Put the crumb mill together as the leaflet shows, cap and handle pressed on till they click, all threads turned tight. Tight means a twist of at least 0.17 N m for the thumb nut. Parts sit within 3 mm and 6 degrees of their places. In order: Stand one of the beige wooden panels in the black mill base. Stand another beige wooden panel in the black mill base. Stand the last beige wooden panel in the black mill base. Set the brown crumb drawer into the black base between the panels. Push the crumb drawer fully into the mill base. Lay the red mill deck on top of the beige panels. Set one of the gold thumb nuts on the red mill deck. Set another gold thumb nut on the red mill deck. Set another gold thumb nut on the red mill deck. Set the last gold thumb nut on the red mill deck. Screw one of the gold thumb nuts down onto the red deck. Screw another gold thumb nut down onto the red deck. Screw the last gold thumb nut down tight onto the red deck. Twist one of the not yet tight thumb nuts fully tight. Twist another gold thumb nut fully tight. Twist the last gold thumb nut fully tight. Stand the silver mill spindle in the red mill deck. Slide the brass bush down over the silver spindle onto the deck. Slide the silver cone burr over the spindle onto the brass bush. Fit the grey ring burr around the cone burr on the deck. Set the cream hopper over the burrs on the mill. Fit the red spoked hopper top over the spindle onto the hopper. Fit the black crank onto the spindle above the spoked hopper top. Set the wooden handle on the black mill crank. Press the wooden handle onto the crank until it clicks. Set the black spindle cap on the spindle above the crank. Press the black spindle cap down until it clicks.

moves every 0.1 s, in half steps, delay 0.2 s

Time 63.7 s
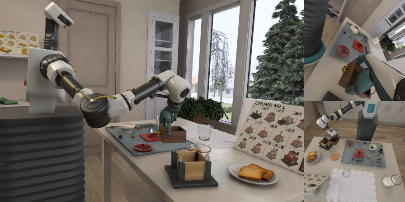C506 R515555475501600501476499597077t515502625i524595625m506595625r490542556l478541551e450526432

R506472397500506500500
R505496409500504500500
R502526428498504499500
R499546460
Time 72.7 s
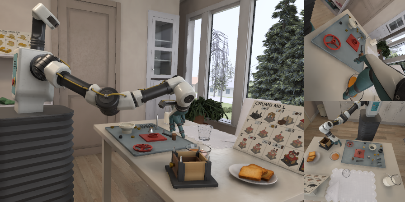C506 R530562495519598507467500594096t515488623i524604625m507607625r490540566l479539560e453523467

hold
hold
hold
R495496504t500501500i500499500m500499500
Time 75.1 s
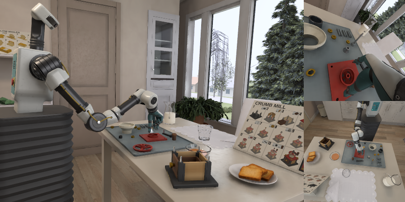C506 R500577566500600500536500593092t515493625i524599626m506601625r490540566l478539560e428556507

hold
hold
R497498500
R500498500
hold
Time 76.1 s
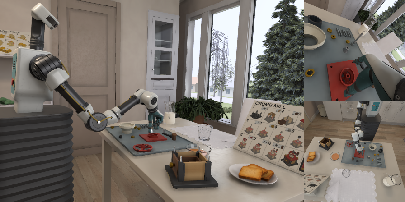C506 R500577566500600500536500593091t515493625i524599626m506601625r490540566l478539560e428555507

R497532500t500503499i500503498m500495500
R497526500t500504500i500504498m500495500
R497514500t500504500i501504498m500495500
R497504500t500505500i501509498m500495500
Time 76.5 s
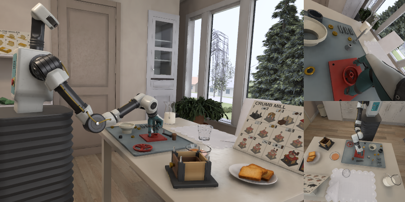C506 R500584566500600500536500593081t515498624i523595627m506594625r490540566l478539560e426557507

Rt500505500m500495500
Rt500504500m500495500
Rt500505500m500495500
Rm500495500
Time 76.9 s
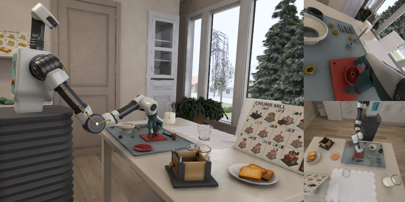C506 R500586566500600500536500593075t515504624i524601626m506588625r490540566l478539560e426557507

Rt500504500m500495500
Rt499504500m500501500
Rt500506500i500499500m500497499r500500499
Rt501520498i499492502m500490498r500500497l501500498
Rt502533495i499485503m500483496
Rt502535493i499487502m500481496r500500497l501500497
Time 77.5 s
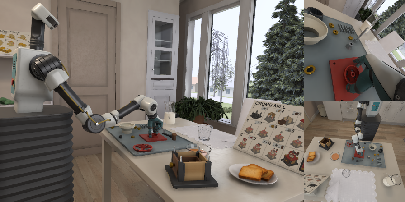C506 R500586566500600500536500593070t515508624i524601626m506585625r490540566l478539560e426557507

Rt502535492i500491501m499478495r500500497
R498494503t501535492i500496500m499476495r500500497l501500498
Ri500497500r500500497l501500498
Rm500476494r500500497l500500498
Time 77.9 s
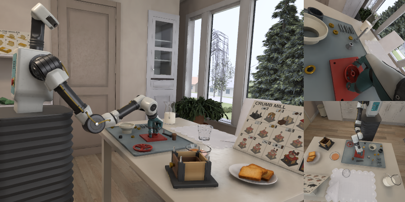C506 R500586565500600500536500593059t516512625i523588629m506585625r490540562l479539556e426557506

hold
R497496500t501535491r500501497l500500498
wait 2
R497478500r500501499l500501498
R497460500
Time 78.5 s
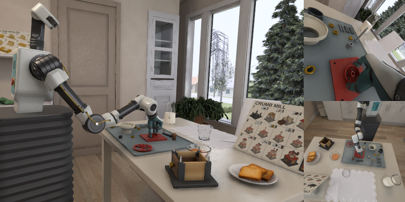C506 R500586566500600500536500593059t516512625i523587629m506585626r490541558l479540553e426557506

R499448502
R498450499r499501499l500501499
R498466499
hold
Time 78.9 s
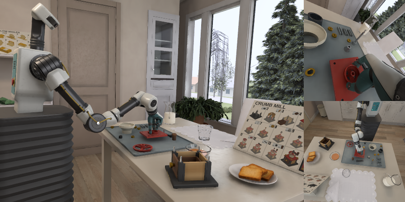C506 R500579566500600500536500593059t516512625i523588629m506585626r490541557l478541551e427556507

hold
hold
R501464491497506500500
R507440476496512502500t500534492i500498500r500501499
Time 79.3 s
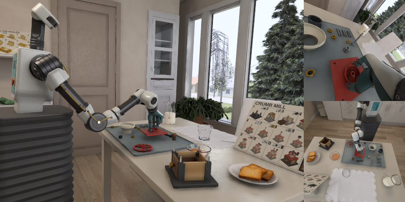C506 R500577566500600500536500593059t516512625i523588629m506585626r490542556l478541551e428556507

R517442451495522504500
R524464427494530508500
R528476415493536510500
R528480415493536510500
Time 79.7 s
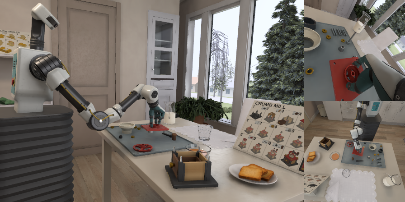C506 R502569560498600498544503590059t516512625i523588629m506585626r490543556l478541551e431554505

R528482415493536510500
R528480415493538510500
R528480412494538508500
R526480411495538507500
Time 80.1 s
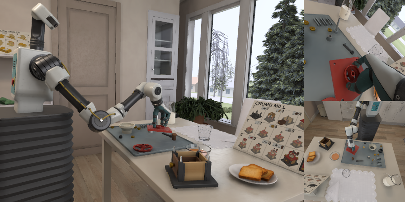C506 R509566540488599495567512573059t516512625i523588629m506585626r490543556l478541551e436551492

R527480409494538505500
R526478411494538505500
R523480411495538504500
R523480411494538501500t499534492i501499500
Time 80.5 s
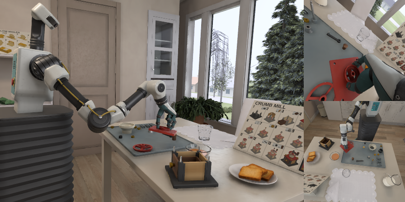C506 R515563521482598495584518551059t516512625i523588629m506585626r490543556l478541551e440547478

R524478410494538501500
R524478410496538499500
R523478411497538498500
R520480412497538498500
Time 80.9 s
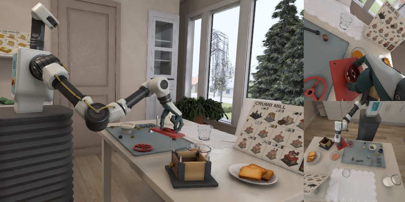C506 R521560502479598498595521525059t514513624i524588629m506586626r490543556l478541551e442540465

R520478412496538495500
R519478413496538492500t502534492
R520478416496538492500
R520478416497538490500
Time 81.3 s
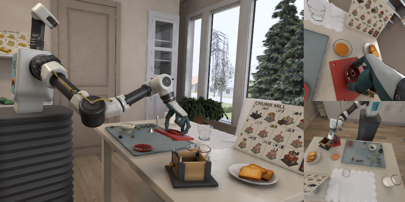C506 R525557486480598501598520501059t514513624i524588629m506586626r490543556l478541551e441532452

R520478419498536489500
R520476419498536489500
R518476422498536486500
R517478427496536485500t503534492i499499500
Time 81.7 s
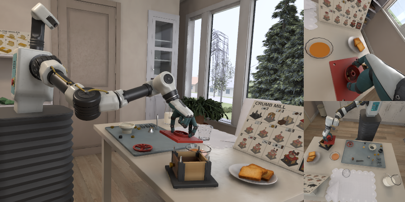C506 R531554466489599504595512470059t514513624i524588629m506586626r490543556l478541551e440523441

R516490428496534485500
R515508437498530486500
R507528459497520490500
R500538483498510496500
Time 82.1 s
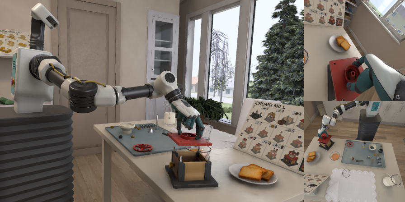C506 R536552450500600503585502447059t515513625i523588629m506586626r490543556l478541551e438515435

R497526498
hold
R494492501
hold
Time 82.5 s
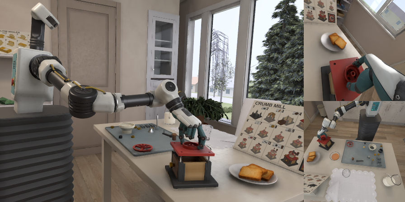C506 R538559446502600502581499441059t515513625i523588629m506586626r490543556l478541551e437520436

hold
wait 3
R494490501
hold
hold
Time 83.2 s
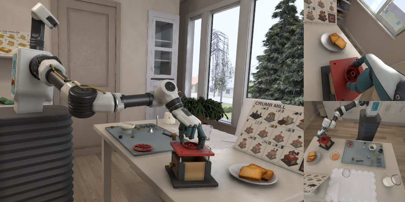C506 R537559446502600502581499441059t515513625i523588629m506586626r490543556l478541551e437520436

hold
R497494498502502497500
R497496498503504495500
hold
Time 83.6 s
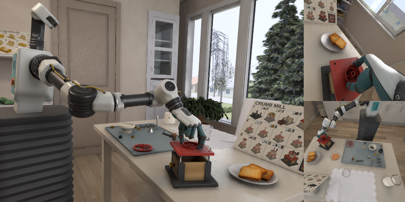C506 R537559447503600502581499441059t515513625i523588629m506586626r490543556l478541551e437519436

hold
R494492501501500498500
hold
hold
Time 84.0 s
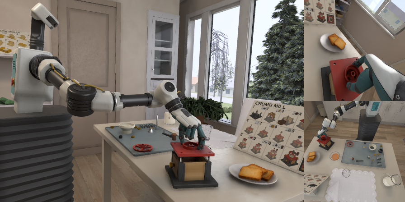C506 R537559446505600504580499440059t515513625i523588629m506586626r490543556l478541551e436518435

R496496499
R496500499
R496504499
R496502499500500497500
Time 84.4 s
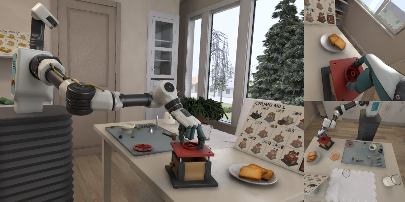C506 R537560446505600504580498440059t515513625i523588629m506586626r490543556l478541551e436517434

hold
hold
hold
R496502499
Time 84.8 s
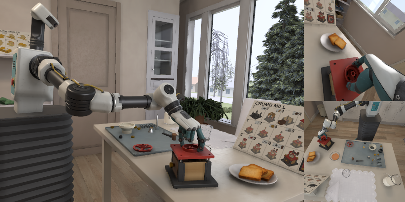C506 R537561446506600504580498440059t515513625i523588629m506586626r490543556l478541551e436518434

R496510499
R494514501
R496510499
R496504499i499500499m500475494
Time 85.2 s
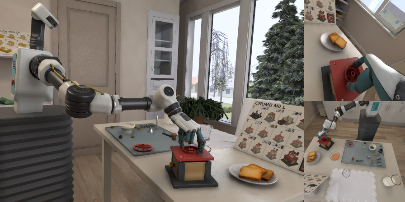C506 R537564446506600504580498440059t515513625i523588629m506586626r490543556l478541551e435520434

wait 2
R496496499500500500500t501517498m501487498
R496494499t500499500i501500500m500499500
Rt500498500i500502500m500502500
R497492500t500496500i500502500m500504500
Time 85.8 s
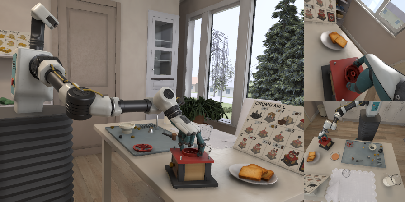C506 R537566446506600504580498440060t515512625i523588629m506586626r490543556l478541551e435522435

R496476502t500486499i500507499m500511500r500499502l500499501
R494464501t500483499i501511498r500498506l501498505
R496470499t500488499i501512497m501506499r500499504l500499504
Rt500497500i501511497r500497504
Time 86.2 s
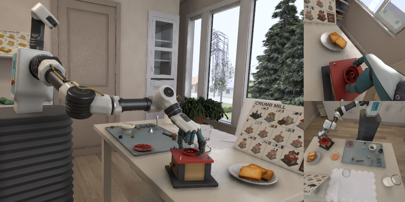C506 R537563446506600504580498440074t515503624i523592628m506593626r490542557l478541551e435521435

Rt500502500i500506498r500499505l501500504
Ri500501499l501499504
Rr500500501l500500501
Ri499499500m499494500r500500499
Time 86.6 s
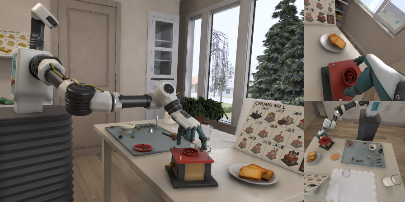C506 R537561446506600504580498440088t515496624i524602625m507597625r490539563l478540556e436518434

Rt500496500i496502499m498473492r500500499
Rt500493500i494504499m499452471r500500501l501500501
Rt500492499i493504498m500456454r500500502
Ri495503499l501499503
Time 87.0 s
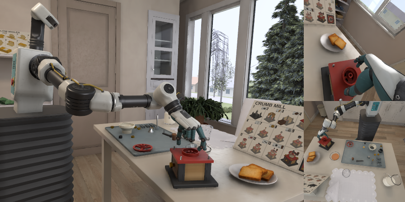C506 R537561446506600504580498440081t515495624i521602625m505579622r490540563l478540557e436518434

Rm501493480r500500502l500500502
Rm501498493
Rm501499495r500501501l500500501
R495496504500498500500t500510502i500494502m500500496
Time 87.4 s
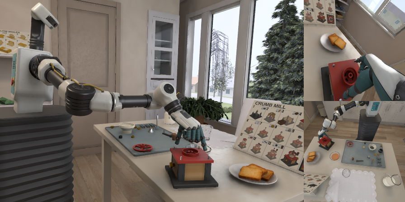C506 R537561446506600504580498440071t515488623i515606624m506544579r490540566l479539559e436518434

R490494525499490502500t500517502i500488502
R484492550497480500500t500516501
R479492576496472502500t500511500i500488500
R476492590495466504500t500509499i500490499
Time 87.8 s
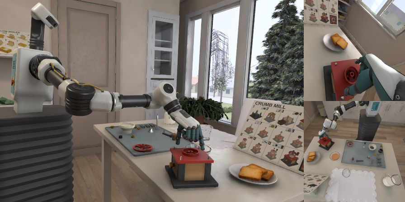C506 R536561450505600504583498444055t515500625i515597626m506544574r490540566l479539560e436518434

R474492599495462504500i500490500
R474492599494462501500t500506500i500489500
R474492599494462501500t500505500i500494500
R473494601494462501500i500495500
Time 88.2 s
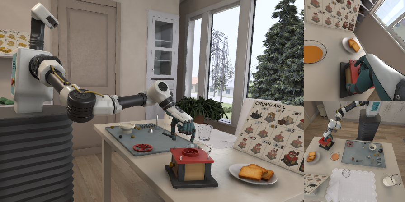C506 R532560468502600501594498467038t515511624i515584625m506544574r490540566l479539560e436524437

R473494601494460501500t500499500i500499500
R473494601494460501500t500505500i500492500m500500499r500500499l500500499
R474492599494462501500t500501500i500499500m501500500
R474492599494462501500t500507499i500494499m500500499
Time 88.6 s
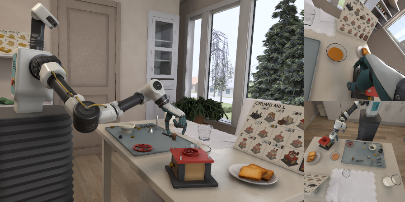C506 R527559489502600497600498495032t515514624i515578625m506544574r490540566l479539560e436537449

R473492601493462500500t500499500i500503500m500500501l501500500
R474492599493462500500
R474492599494462498500r500500501
R473492598494460498500
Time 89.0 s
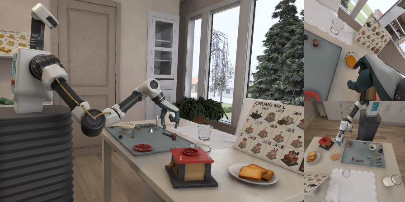C506 R522558510503600493598499522026t515518624i515575625m506544574r490540566l479539559e436547468

R473494598494462498500
R474494597495462497500
R473494598495462497500
R473492598495462497500
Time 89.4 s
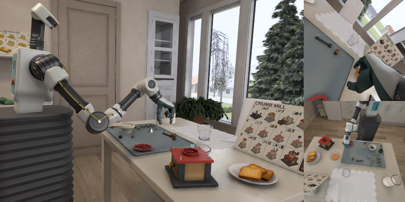C506 R517557531507599490587499549030t515515624i515578625m506544575r490540566l479539559e435552489

R472492600495462497500
R473492598496462495500
R473492598496460495500
R474492597496462495500
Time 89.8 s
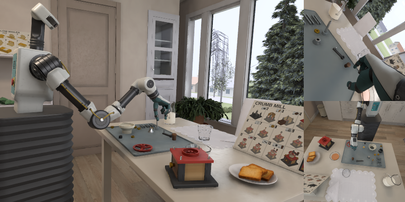C506 R512557552512599488571500571030t515515624i515578625m506544575r490540566l479539559e432552507

R473492598496462495500
R471494597496462495500
R471494597499462494500
R471492597499462494500
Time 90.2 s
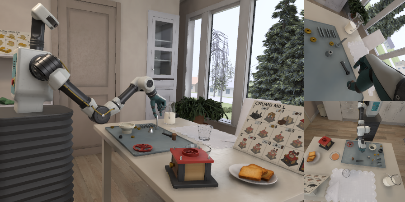C506 R507556573519598490548500588030t515515624i515578625m506544575r490540566l479539559e428549523

R471492597499462494500
R473492598500462493500
R474498597500462493500
R473504594500462493500
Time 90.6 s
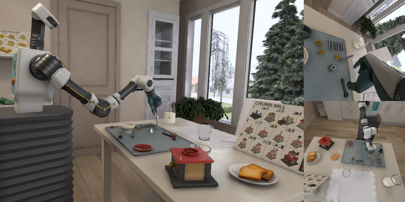C506 R501555594525597494521500598030t515515624i515578625m506544575r490540566l479539559e425542535

R477528579499468494500
R481554562501474496500
R486578537501484498500
R494582515501494498500
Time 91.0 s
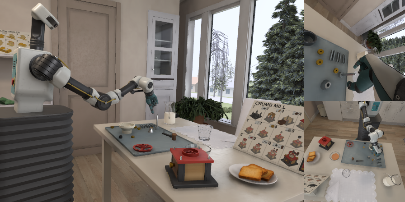C506 R497559612530595500496501600030t515515624i515578625m506544575r490540566l479539559e425534544

R496576502
R498560499
R497534498
hold
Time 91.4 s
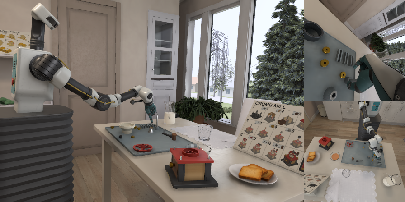C506 R496576616530595502491500600030t515515624i515578625m506544575r490540566l479539559e423535544

hold
R497508500t500506500i500495500
R497524500
R496532499i500495500
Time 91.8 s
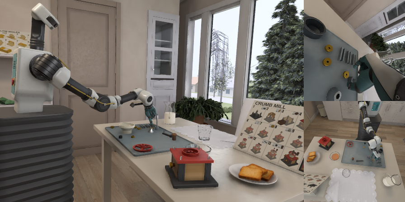C506 R496579616530595503491500600030t515515624i515577625m506544575r490540566l479539559e423536543

R496530499501500498500t500504500i500495500
R497524500t500504500i500495500
R498516499t500504500i500495500
Rt500504500i500495500
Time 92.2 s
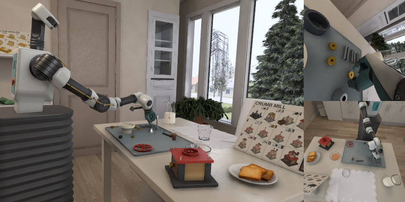C506 R496586616531595503491500600020t515522624i515571626m506544575r490540566l479539559e423536543

Rt500504500i500495500
R496496499t500504500i500495500
Rt500504500i500494500
Rt500505500i500494500
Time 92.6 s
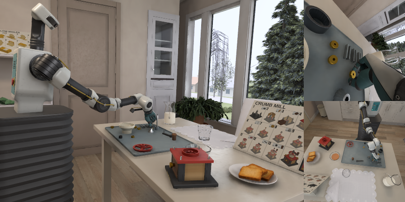C506 R496588616531595503491500600014t515526624i516566626m506544575r490540566l479539559e423536543

Rt500503499i500496499m500500499
Rt500509498i501492497m500500498r500500498l500500499
R497498500t501514496i502487495m500500497r500500497l500500497
Rt501515495i502487495m500500497
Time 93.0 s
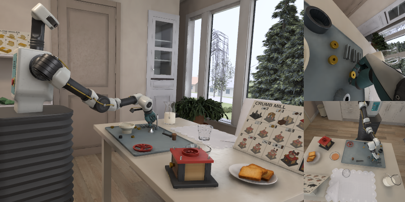C506 R496588616531595503491500600010t515527625i515563626m506544574r490540566l479539559e423536543

Rt502516496i502486496m500500497r500500497
R497492500m500500497r500500497l501501498
R498478499m500500497l501501498
R498462499t502515496m500500497r500500497l501501498
